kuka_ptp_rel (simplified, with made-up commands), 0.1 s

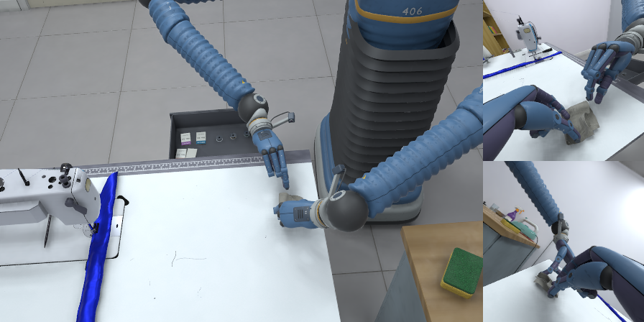R joints 101 90 -119 132 -40 -31 125, 627 -393 143, 67 28 -68, 69 10 72, 5, tips 17 28 144, 15 61 143, 6 34 80, -9 32 70. L joints 101 -11 -111 50 -28 61 143, 706 -370 124, -50 0 -87, -3 100 2, 14, tips 15 -19 144, 15 -63 142, 6 -34 80, -9 -31 70. Torso joints 230. Camera 1383 -429 1148, -64 -6 -77, -3 100 -5

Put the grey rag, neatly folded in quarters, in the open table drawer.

R: PTP_REL {A1 -0.03, A2 0.02, A3 0.00, A4 -0.06, A5 -0.12, A6 0.05, A7 0.12}
R: GRIP(3.0)
L: GRIP(17.1)
